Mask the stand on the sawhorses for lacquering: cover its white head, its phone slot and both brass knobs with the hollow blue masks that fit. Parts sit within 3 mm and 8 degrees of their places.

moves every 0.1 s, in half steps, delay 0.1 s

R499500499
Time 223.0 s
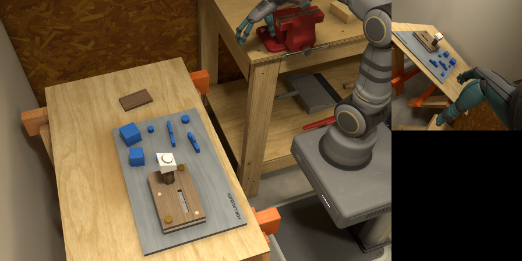C550 R539690497500600500405500468081t513490603i518589604m503590605e600639440

B503496500
B511488500
B519480500
B521479500
B513487500
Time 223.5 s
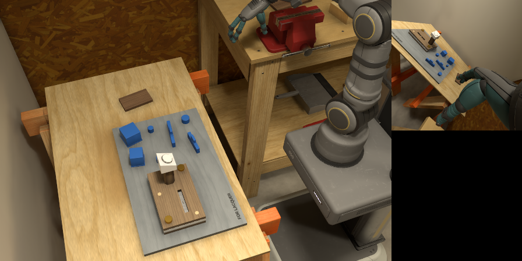C550 R532690501500600500405500468081t513490603i518589604m503590605e594639442

R503498500
hold
hold
hold
hold
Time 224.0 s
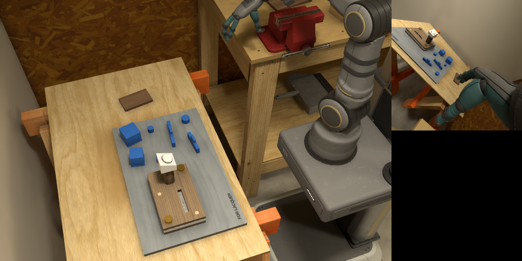C550 R530690502500600500405500468081t513490603i518589604m503590605e590639445

hold
hold
hold
Ri501500500m501500500
Ri502500500
Rm502500500
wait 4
R483504492t500503501i500494501m500497500
R465508482500498500500t500504501i500493501m500495500
R432516466501494501500t500504501m500495500
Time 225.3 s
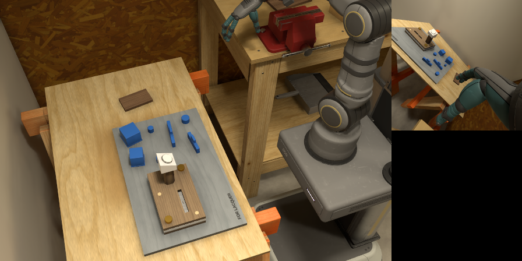C550 R528691501500600500405500468081t513491604i520585605m505588605e590639445

R407524452503492500500t500505501m500495500
R388530442504490501500t500506501i500498500m500498500
R381532438504490501500t500516502i500493501m500493500
R380532437503490503500t500502500i500499500m500498500
R380534437503490503500t500510501i500495501m500494500
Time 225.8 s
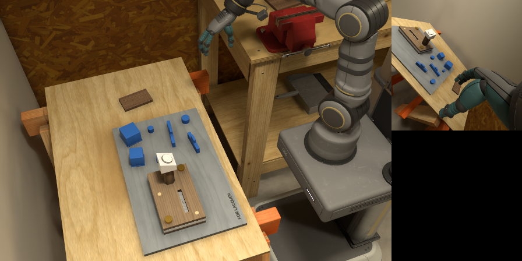C550 R509696491500600502407500462064t513503606i520578606m505580605e586639447

R378534435503490503500t500493498i500504499m500502500
R378534435503492503500t500494499
R378534435503492503500
R380534437503492503500
R380534437503490503500
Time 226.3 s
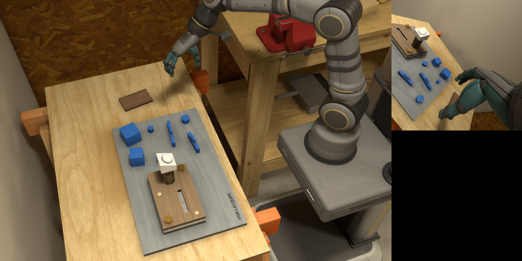C550 R484703478498600504410500457071t513498605i520581605m505581605e575642451

R378534438503490503500
R378534438503490503500
R378534438503490503500
R380534437504490501500
R385534440504492504500
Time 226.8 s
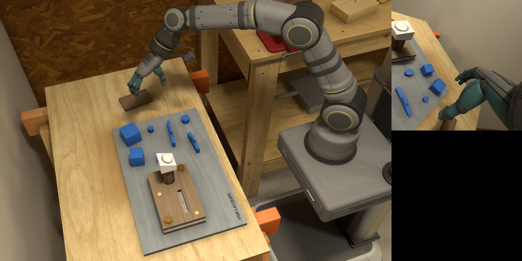C550 R460710465497600506413500450072t513497605i520582605m505582605e558650455

R404530449503494503500
R428524465503496503500
R458514480
R479506490501498501500
hold
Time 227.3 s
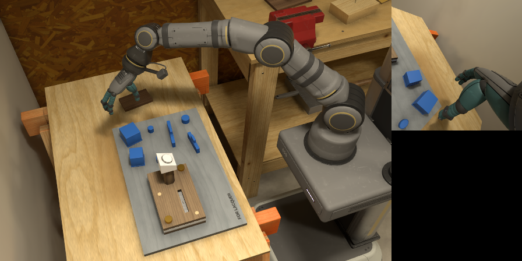C550 R444715457496600507415501447072t513497605i520582605m505582605e543662454

hold
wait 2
R500504500
R500514500e501514504
R500532500e501532504
R501550501e500548503
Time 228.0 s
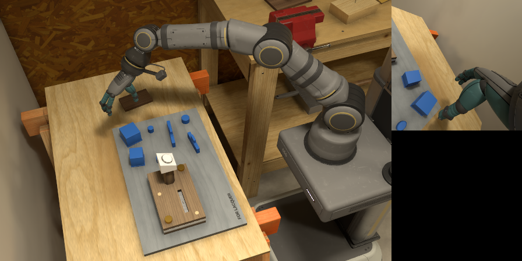C550 R443716456496600508416500446072t513497605i520582605m505582605e542664454

R500564500e501556501
R500564500e500556500
R500558500e500554500
R500554500e500554500
R500554500e500554500
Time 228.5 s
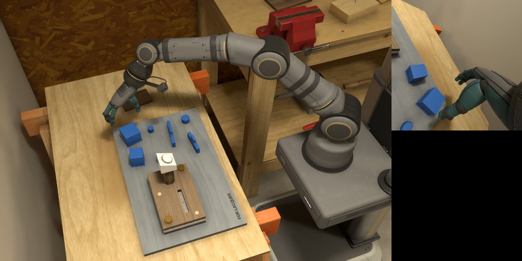C550 R443728457496600508416500446072t513497605i520582605m505582605e542674454

R500552500e500554500
R500550500e500554500
R500540500e501554499
R500524500
hold
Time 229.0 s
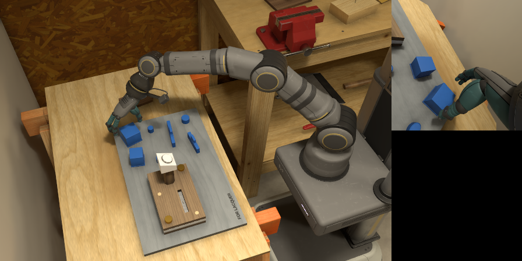C550 R443738457496600508416500446072t513497605i520582605m505582605e542685454

hold
hold
R504520501t500501500i500496500m500498500
R506536503t500507500i500491500m500492500
R506542503t500511500i500487500m500488500
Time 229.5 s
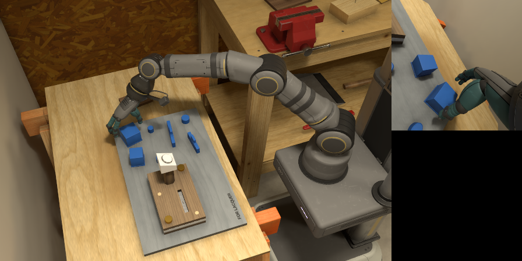C550 R443740457496600508416500446071t513497605i520581605m505581605e542687454

R504536501t500510500i500487501m500488500
R501524501t500510499i500494500m500489500
R501512501t500509500i500495500m500495500
Rt500499500i500499500m500500499
Rt500502500i500497500m500499499
